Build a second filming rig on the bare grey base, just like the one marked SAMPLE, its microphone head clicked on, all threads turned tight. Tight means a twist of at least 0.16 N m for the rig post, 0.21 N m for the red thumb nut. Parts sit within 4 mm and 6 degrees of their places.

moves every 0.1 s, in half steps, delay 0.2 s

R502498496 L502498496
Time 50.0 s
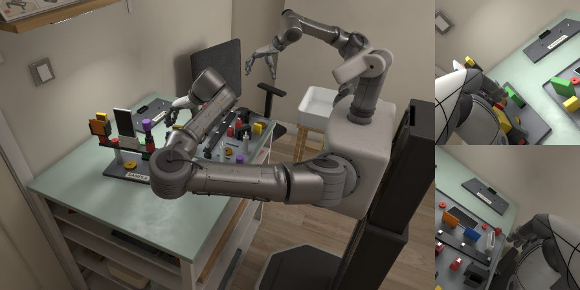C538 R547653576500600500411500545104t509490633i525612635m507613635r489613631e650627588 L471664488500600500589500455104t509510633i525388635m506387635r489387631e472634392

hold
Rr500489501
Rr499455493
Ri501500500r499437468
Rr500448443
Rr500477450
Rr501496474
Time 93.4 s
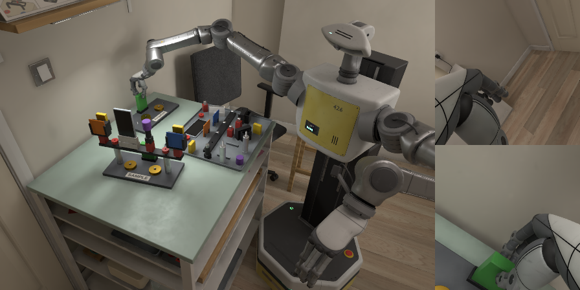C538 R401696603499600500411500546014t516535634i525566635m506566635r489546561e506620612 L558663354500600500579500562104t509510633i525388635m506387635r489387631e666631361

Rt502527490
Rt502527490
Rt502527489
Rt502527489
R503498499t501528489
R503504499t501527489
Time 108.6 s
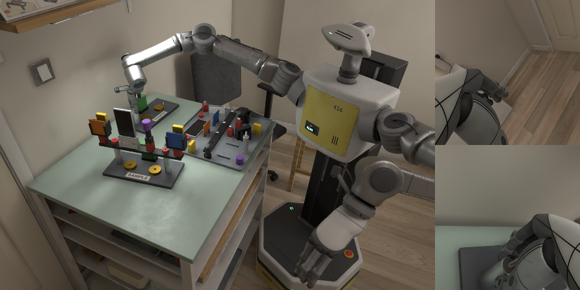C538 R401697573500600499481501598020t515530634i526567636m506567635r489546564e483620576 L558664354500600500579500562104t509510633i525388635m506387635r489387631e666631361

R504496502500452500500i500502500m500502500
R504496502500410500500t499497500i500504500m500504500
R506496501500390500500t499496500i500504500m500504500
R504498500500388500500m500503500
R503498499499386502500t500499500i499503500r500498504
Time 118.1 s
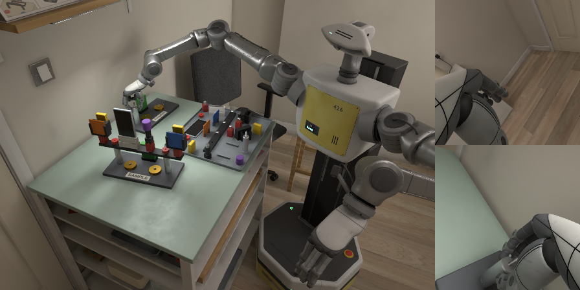C538 R401697573500600500400500496017t516534633i526568635m506567634r489544567e502620608 L558663354500600500579500562104t509510633i525388635m506387635r489387631e666631361

R501496498502592501500t502526489i497487495m500488495r500500497
R500496500503606499500t502524491i498488496m500490496r500501497
R500496500503614499500t501522492i498489496m500491496r500501497
R500496500503614499500t501518494i499492497m500493497
R500496500503614499500t500507498i499497499m500497499r500499500
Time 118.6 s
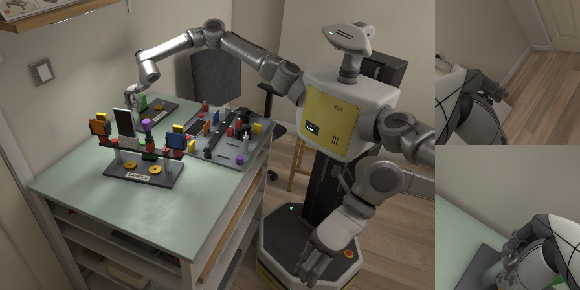C538 R401697573500600499424501565018t516534633i526568635m506567634r489545563e492617594 L558663354500600500579500562104t509510633i525388635m506387635r489387631e666631361

R502496501503610499500t500501500i500501500m500501500r500499502e441534383
R502496501503572499500t500501499
R503496499503522499500t500501499i500502500m500501500
R504496502502464501500m500501500
R503496504502416501500t500499500i500503500m500503500
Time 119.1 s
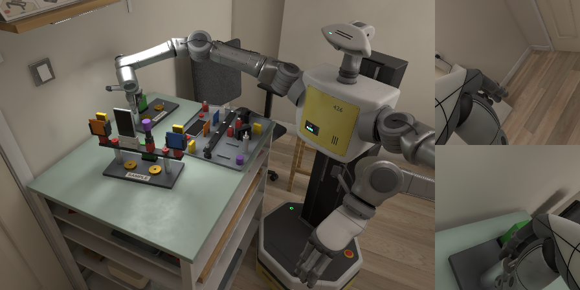C538 R401697573500600499497501600021t515531634i526569635m506568634r490544564e482622574 L558664353500600500579500562104t509510633i525388635m506387635r489387631e666631361

R504496502500392500500t500497500i500503500m500504500
R504496502500388500500m500503500
R503498499499388502500m500501500
R503498499497390501500t500500501i500501501m500500501r500500508
R504498500497400501500t500503501i500498501m500497501
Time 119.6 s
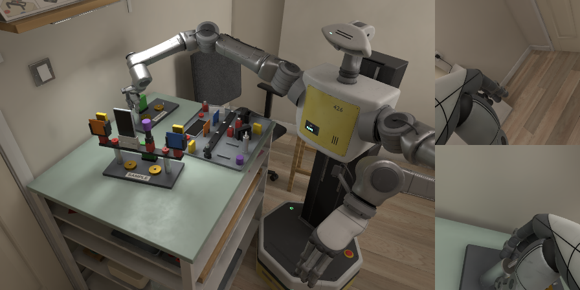C538 R401697573501600501426500567028t515528633i526572635m506572634r489544564e494617597 L558663354500600500579500562104t509510633i525388635m506387635r489387631e666631361

R504496502497412501500i500497501m500496501r500500506
R502496501499426502500t501505500i500495500m500495500
R499494502498454504500t500505499i500498499m500498499
R501496503t502518494i499492497m500492496r500500497
Rt503529489i498487495m500488494
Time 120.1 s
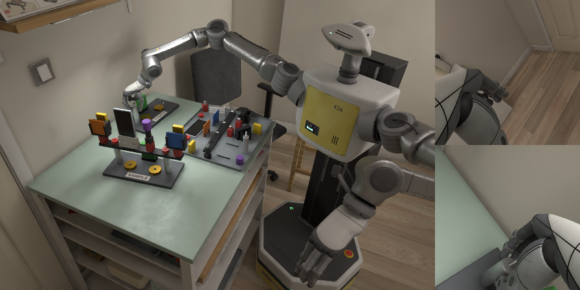C538 R401697573501600501400501493021t515531634i526569636m506569636r490544572e502620608 L558663354500600500579500562104t509510633i525388635m506387635r489387631e666631361

Rt503532486i498486495m500486493r500500497
Rt504535484i497484494m499485493r500500497
R501496498500506500500t504534485r500500497
R501496498500534500500t503533485r500500497
R501496498500562500500t503531487i498485495m500487494r500500497e480484471
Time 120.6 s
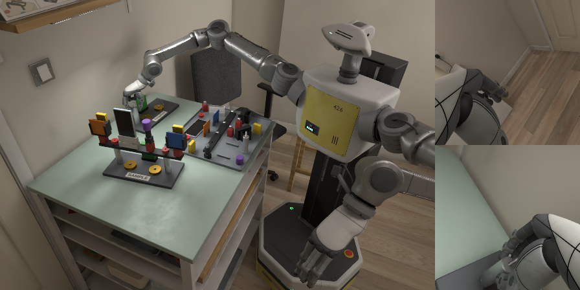C538 R401697573500600500401500490017t516535633i525568635m506567634r490544567e502620608 L558663354500600500579500562104t509510633i525388635m506387635r489387631e666631361

R500496500500582500500t502527489i498486495m501489495r500501497
R500496500500598500500t502525491i499487496m501490496r500501497
R500496500502610501500t501523491i498489496m500491496
R500496500503614499500t501521492r500501498e437496399
R499496502503614499500t501514495i499494498m500494498r500501499
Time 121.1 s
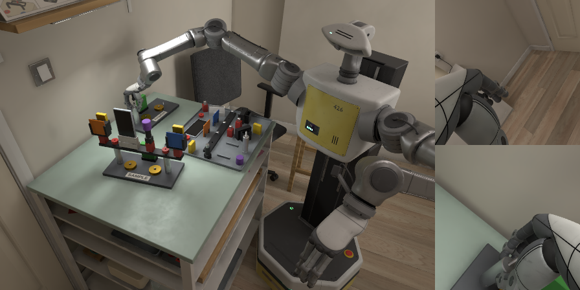C538 R401697573500600499415501553017t516534634i526568635m507567634r490545562e494617597 L558663354500600500579500562104t509510633i525388635m506387635r489387631e666631361

R501496503503616499500t500504499i500498500m500499500r500500501
R502496501503602499500t500501500i501501500m500501500
R502496501503558499500t500501500i500502500m500501500
R502496501502506501500t500501500m500501500
R504496502502448501500i500502500m500501500
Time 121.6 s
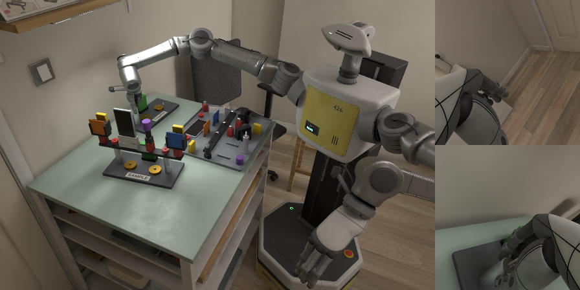C538 R401697573500600499494501600021t515531634i526568635m506568635r490545562e482622575 L558664353500600500579500562104t509510633i525388635m506387635r489387631e666631361

R504496502502408501500t500498499i500504500m500504500
R504496502500392500500t500498499m501505500
R504498502500388500500t500498499i500501500m500502500
R503498499499388502500t500499500
R503498499497390501500t500501501i500501501m500499501r500498509
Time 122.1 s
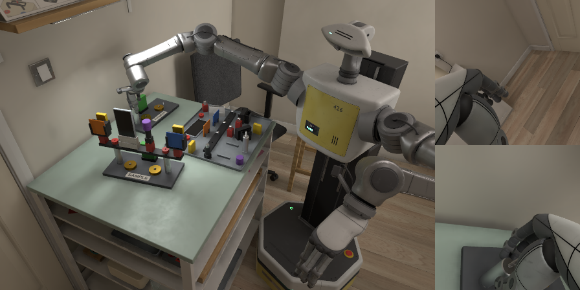C538 R401697573501600500436500577028t515529633i526573634m507573635r490545562e492617594 L558663354500600500579500562104t509510633i525388635m506387635r489387631e667631361

R504498500497402501500t500503501i500498501m500497501
R504496502497414501500i500497501m500496501
R501494503499436502500t501504500i500495500m500495500
R498494504498468504500t500503499i499498499m500498499
R502496501t502518494i498492497m500492496r500501498
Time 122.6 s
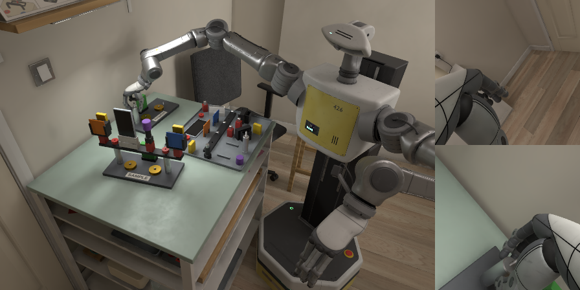C538 R401697573501600501400501498023t515531634i526570636m506570636r490543571e502620607 L558663354500600500579500562104t509510633i525388635m506387635r489387631e666631361

Rt503532487i498486495m499487493r500500497
Rt504534486i498485495m499486493r500500497
R503496499498514499500t504536484i498483494m499484493r500500497
R503498499498544499500t504538482i497481493m500484493r500500497e485486478
R501498498500568500500t504535483i497482493m500485493r500500497
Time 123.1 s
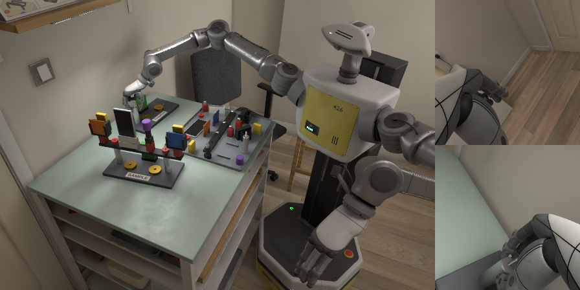C538 R401697574500600500400500491017t516534633i526568635m506566634r490543568e502620608 L558663354500600500579500562104t509510633i525388635m506387635r489387631e666631361

R501496498502586501500t503532486i497484494m500487494r500500497
R499496497503602499500t502528488i497486495m500489495r500501497
R498496499501612498500t502525490i497487495m501491496r500501497
R500496500502614501500t501522492i498489496m501492497e436500396
R499496502502614501500t500512497i499495499m500496499
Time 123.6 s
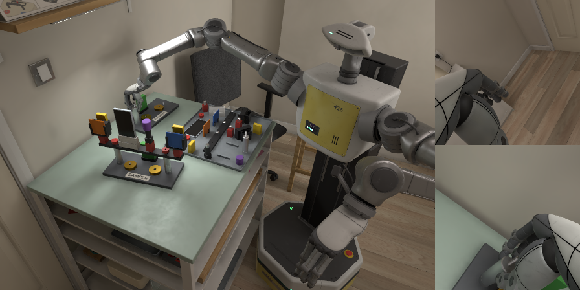C538 R401697573500600499420501560017t516534633i526568635m505566634r490544563e493617595 L558663354500600500579500562104t509510633i525388635m506387635r489387631e666631361

R499496502503616499500t500501500i500501500m499500500r500499502
R500498500503590499500t500501500m499501500
R503498499503544499500t500501499i500502500
R504498502502486501500m500501499
R503496504500432500500t500500499i500502500
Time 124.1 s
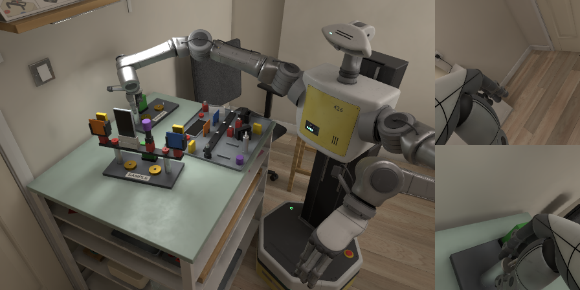C538 R401697573500600500497500600021t515531634i526569635m505567635r490543564e481622574 L558664353500600500579500562104t509510633i525388635m506387635r489387631e666631361

R503496504500400500500t500498499i500504500m500504500
R504496502500388500500t500498499i500503500
R504496500499388502500i500501500
R503498499499388502500t500499500
R504498500497394501500t500500502i500499501m502499501r500500507
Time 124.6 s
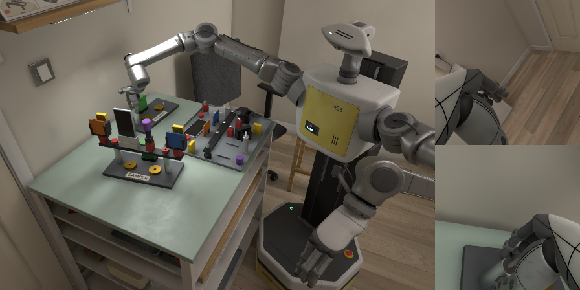C538 R401697573501600500432500573027t515529633i526573635m505571634r490543564e493617595 L558663354500600500579500562104t509510633i525388635m506387635r489387631e667631361

R504496500497406501500t500501502i500497501m502497501
R502496501497416501500t500502501
R499496502498442504500t501505500i500495500m500501500
R498494504498474504500t500503499i499498499m500498499
Rt501515496i499493498m499492497r500500499
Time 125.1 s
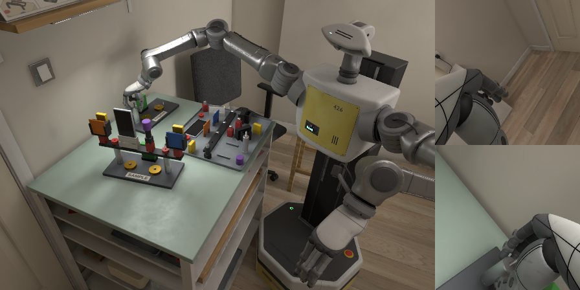C538 R401697573501600501400501495024t515530634i526570636m507570636r490543571e502620608 L558663354500600500579500562104t509510633i525388635m506387635r489387631e666631361

Rt503530489i498486495m499485494r500500497
Rt505541481i497480492m499481491
R503496499t504539482m500484493r500500497
R503498499500522500500t504536484i497482493r500500497
R504498497498554499500t503533486i497483494m499486494r500500497e484484475
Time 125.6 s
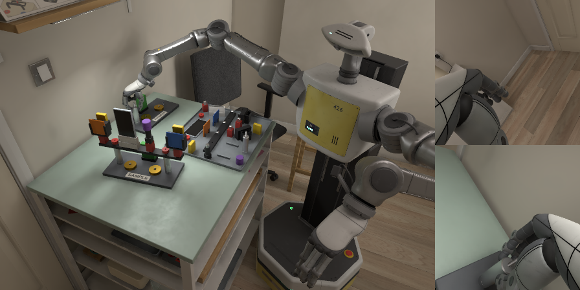C538 R401697573500600500401500489017t516534634i526567635m506566634r490543568e502620608 L558663354500600500579500562104t509510633i525388635m506387635r489387631e666631361

R504498497500574500500t502528489i497487496m499488495r500500497
R501498498501590498500t502522492i497489497m499490496r500501497
R500498500501604498500t501518494i498491497m500492497r500501497
R500498500502612501500t501515496i499492498m500494498e439494407
R502498501503616499500t500512496i499494498m500496498r500501498
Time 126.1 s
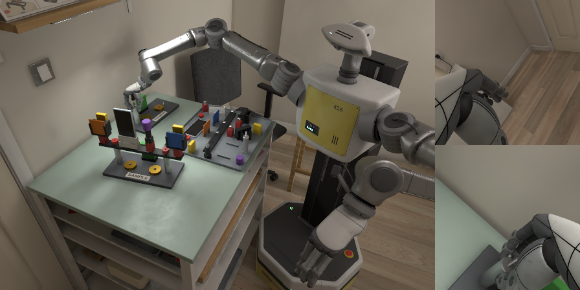C538 R401697573500600499416501555018t516533634i526567635m506566634r490544563e495617599 L558663354500600500579500562104t509510633i525388635m506387635r489387631e666631361

R502496501503616499500t500506499i499498500m500498500r499500500
R502498501503612499500t500501500i500501500m500501500r500500501
R503498499503576499500t500501500
Rt500501499i500502500m500501500
R504498502501470498500m500501500
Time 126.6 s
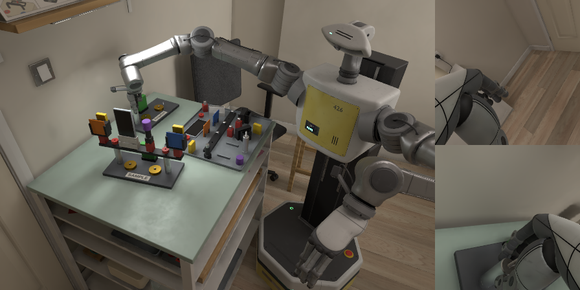C538 R401697573499600499492501600021t515530635i526567635m506567635r489545562e482621575 L558664353500600500579500562104t509510633i525388635m506387635r489387631e666631361

R504496502500420500500t500499499i500503500m500502500
R504496502500394500500t499496500i500505500m500506500r500499502e550468591
R504496500499388502500r500499505
R504498500499388502500r500499506
R503498499499388502500t500501500i500499500m500500501r500500507
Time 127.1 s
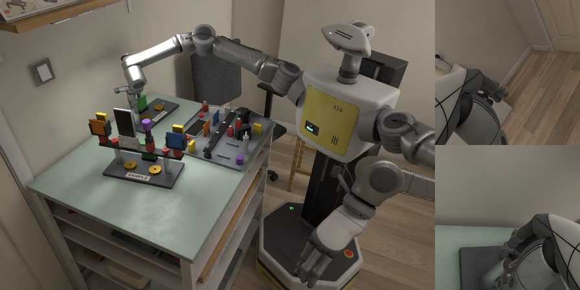C538 R401697573501600500443500582028t515528634i526572635m506572635r490544564e491616592 L558663354500600500579500562104t509510633i525388635m506387635r489387631e667631361

R503498499498398499500t501505500i500495500m500496501
R504498502497410501500
R501496503496424503500t501504500i500495500m500495500
R500494504498452504500t501503501m501496500
Rt500499500i500499500m501499499
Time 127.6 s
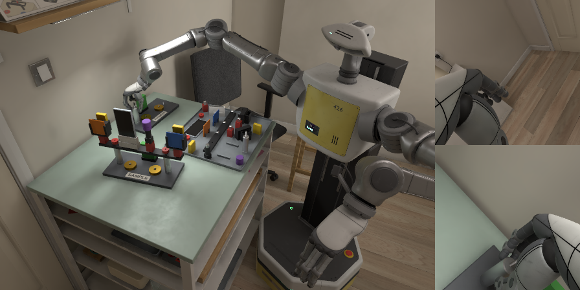C538 R401697573501600501400501504023t515531634i526569636m506571636r490544572e501619607 L558663354500600500579500562104t509510633i525388635m506387635r489387631e666631361

Rt501516495i498492497m500493496r500500498
Rt503530487i497485494m499486493r500500497
Rt503532487i497484494m499486494r500500497
R503496499500504500500t503528489i498486495m499488495r500500497
R503496499498530499500t502524491i498488496m499490496r500500497
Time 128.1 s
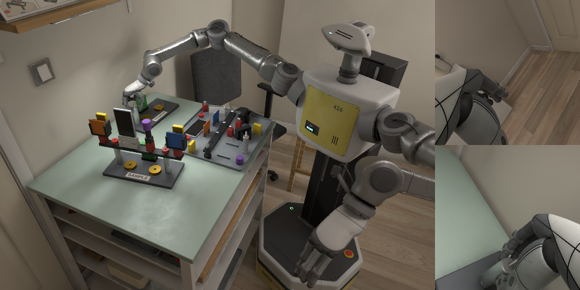C538 R401697573500600500401500489018t516533633i525567635m507567634r490544569e502620608 L558664354500600500579500562104t509510633i525388635m506387635r489387631e666631361

R503496499498560499500t502522493m500491497r500500497e481482472
R503496499500578500500t502520493i498489496m500492497r500500497
R501496498503594499500t502522493m500491497r500500497
R500496500503608499500t502523492i498488496r500501497
R500496500503616499500t502523492r500501497
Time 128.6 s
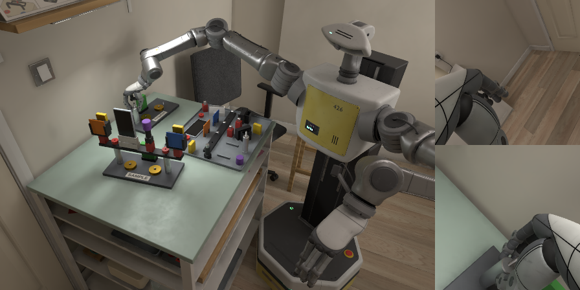C538 R401697573500600499406501534018t516533634i526567635m507567634r490544565e497616601 L558663354500600500579500562104t509510633i525388635m506387635r489387631e666631361

R502496501503614499500t501517495i499492498m500494498r500500499e438508393
R502496501503614499500t500505499i500498500m500499500r500499501
R502496501503604499500t500501500i500501500m500501500r500499502
R503498499503564499500t500500499m500501500
R503498499502512501500t500501499i500502499m500501499
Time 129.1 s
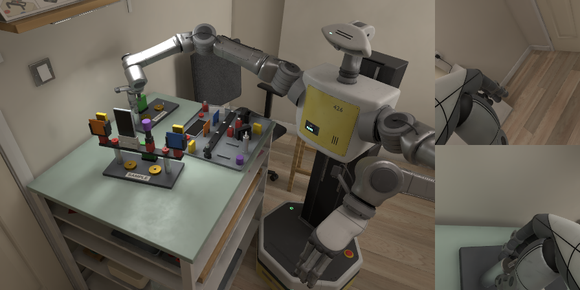C538 R401697573500600499480501598019t515531634i526567635m506567635r490544563e483620577 L558664353500600500579500562104t509510633i525388635m506387635r489387631e666631361

R504498502500452500500t500500499i500502500m500501500
R504496502500410500500t500498500i500504500m500504500
R504496500500392500500t500497500m500505500
R504496500500388500500m500503500
R504498500500386500500i500502500r500500502e555496587
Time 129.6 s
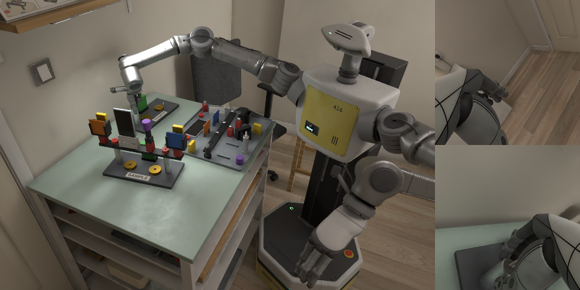C538 R401697573500600500456500590026t515529634i526571635m506570635r490544564e489617588 L558663354500600500579500562104t509510633i525388635m506387635r489387631e667631361

R503498499497390501500t500502501i500499501m500499501r500500508
R503498499497402501500t501504501i500497501m500496501
R504496502497414501500t501505500i500495500
R501496503499430502500t501505500i500495500m500496500
R501494503498462504500t501508498i499495499m500496498r500500499
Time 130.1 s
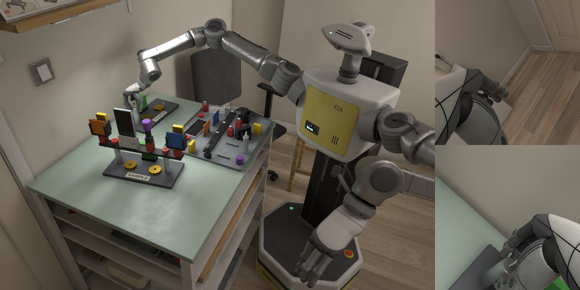C538 R401697573501600501401501514024t515530635i526570636m506570636r490544571e501618606 L558663354500600500579500562104t509510633i525388635m506387635r489387631e666631361

R502496501t502519494i498491497m500492496r500500497
R502496501t503529489i498487495m500488494
Rt502525490m500490495r500500497
Rt502525491i498487496m500489496r500500497
R503496499500512500500t502524492r500500497
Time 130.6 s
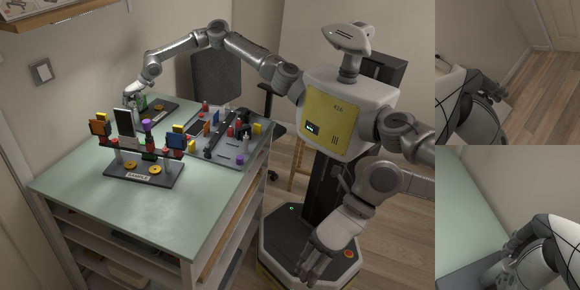C538 R401697573500600500401500490018t516534634i526567635m507567634r490544569e502619608 L558664354500600500579500562104t509510633i525388635m506387635r489387631e666631361

R503496499500542500500t502523492m499490497r500500497
R503496499500566500500t502521493i498489496m499491497r500500497
R501496498500584500500t501518494i498490497m499493497r500501497e467484452
R500496500500600500500t501515495i498492497m500494497r500501497
R500496500502610501500t501514496m500495498
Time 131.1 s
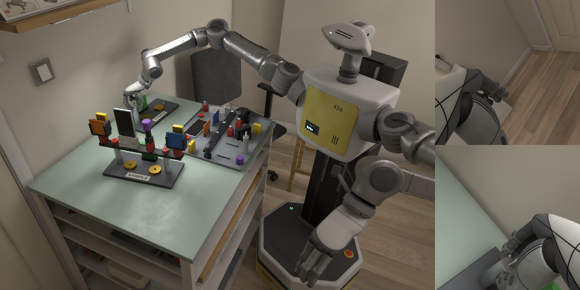C538 R401697573500600499403500523018t516534634i526567635m506567635r490544564e499617603 L558663354500600500579500562104t509510633i525388635m506387635r489387631e666631361

R500496500503614499500t501514496i499493498r499501498e436500396
R502496501503614499500t500508498i499496499m500498499r500501500
R502496501503616499500t500501500i500500501m500499500r500500501
R502496501503594499500t500501500i500501500m500501500
R503496499501548498500t500501500i500502500
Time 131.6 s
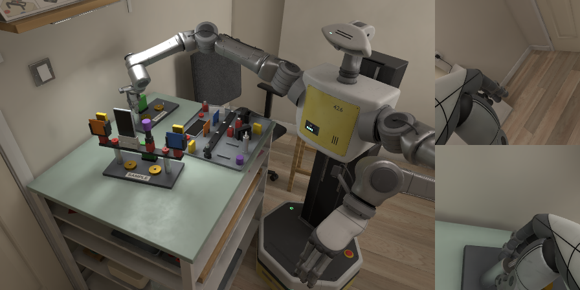C538 R401697573499600499478501598020t515531634i526567636m506567635r489545562e484619579 L558664353500600500579500562104t509510633i525388635m506387635r489387631e666631361

R504498500501492498500t500501499m500501499
R505496503500436500500t500500499i500502500m500501500
R505496503500402500500t499496499i500504500m500505500
R504496500500390500500i500504500e553472591
R503498499500386500500m500503500
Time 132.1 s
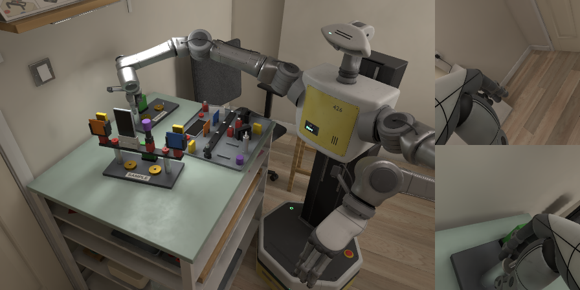C538 R401697573500600500469500595024t515530634i526570636m506569635r489545562e487617584 L558664354500600500579500562104t509510633i525388635m506387635r489387631e667631361

R503498499499386502500i500502500r500499504
R503498499497392501500t500503501i500496500m500498501r500498509
R504498500497404501500t501504501i500495500m500496501
R502496501497416501500i500494500m500495500r500500505
R500496504498440504500t501505500m500495500
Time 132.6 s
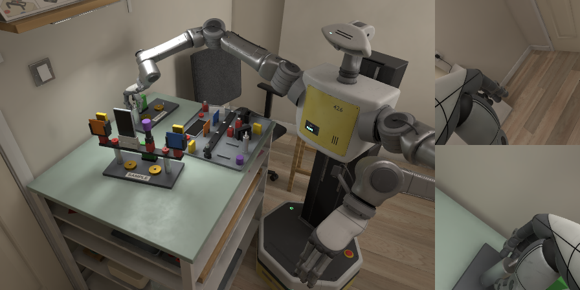C538 R401697573501600501403501525028t515528634i526571636m506572635r489543569e500618605 L558663354500600500579500562104t509510633i525388635m506387635r489387631e666631361

R501496503498470504500t500505499i499497499m500497499
Rt501517495i498492497m500493497r500500497
R502496501t503527490i498486495m500488494
Rt502526490r500500497
Rt502526490i498486495m499488495r500500497
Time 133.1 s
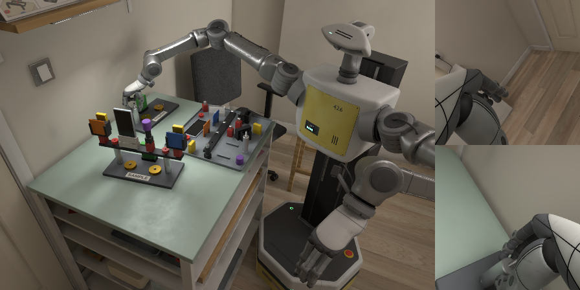C538 R401697573500600500401500489019t516533634i525568635m507567635r489544570e502620608 L558664354500600500579500562104t509510633i525388635m506387635r489387631e666631361

R503496499500520500500t502525491r500500497
R503496499500550500500t502524492i497487496m499489496r500500497
R503496499500572500500t502521493i498488496m500490496r500500497
R502496501500588500500t501520494i498489497r500501497
R500496500502602501500t501518495i498489497m500492497r500501497
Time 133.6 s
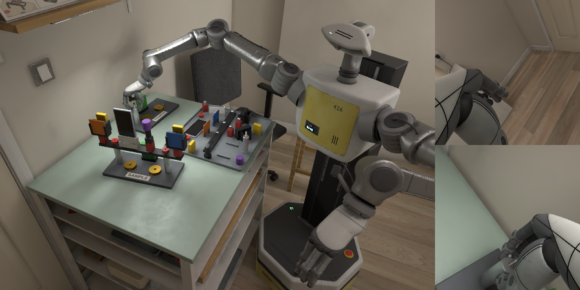C538 R401697573500600500401500512018t516534634i526567635m506567635r489544565e500618605 L558663354500600500579500562104t509510633i525388635m506387635r489387631e666631361

R500496500503612499500t501516495i498491497m500493497
R502496501503614499500t501514496i499493498m500494498r500501498
R502496501503616499500t500507498i500497499m500498499r500501500
R504496502503614499500t500501500i500501500m500501500r500500501e439532382
R504496500503580499500t500501500
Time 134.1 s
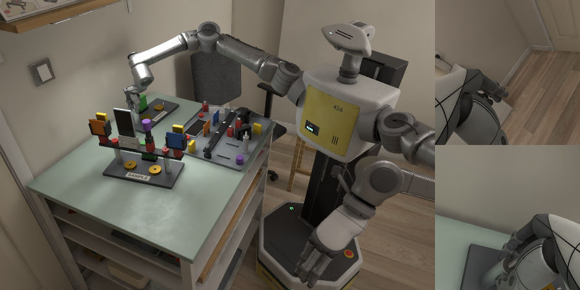C538 R401697573500600499453501589019t515532634i526566635m507567635r489545561e486619585 L558664354500600500579500562104t509510633i525388635m506387635r489387631e666631361

Rt500501500i500502500m500501500r500499501
R504498502501474498500t500500499m500501500
R504498502500424500500t500499499i500503500m500502500
R504496502500396500500t499496499i500506500m500505500r500500501
R504496500500388500500r500499505
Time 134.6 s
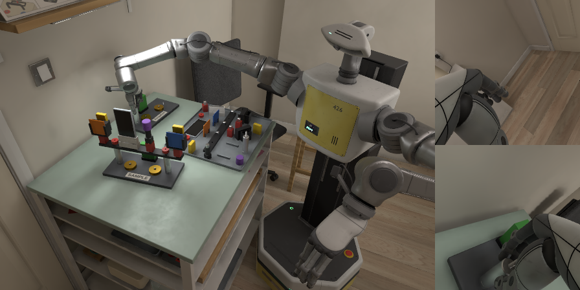C538 R400697573500600500481500598023t515530634i526568635m507569635r489544563e485619581 L558664354500600500579500562104t509510633i525388635m506387635r489387631e667631361

R504498497500386500500r500499506
R504498497497388501500t500500501i499499500m500499500r500499507
R503498499497396501500t501504501i499495500m500495500
R504496502497408501500t501505500i500495500
R502496501497420501500t501506500i500495500m500495500
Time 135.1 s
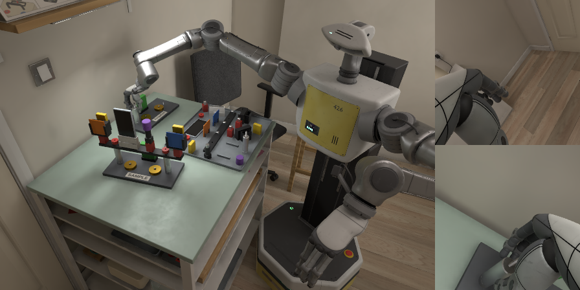C538 R401697573501600501407501536030t515526634i526573635m507572635r490543570e499618604 L558663354500600500579500562104t509510633i525388635m506387635r489387631e666631361

R501494503498448504500t500501500i500499500m500499500
R501494503498478504500t501510498i499496499m500495498r500501499
R503496499t502523492i498490496m500490495r500500497
R503496499497502501500t503526491i498488496m499489495r500500497
Rt502520493i499490497m499492496r500500497
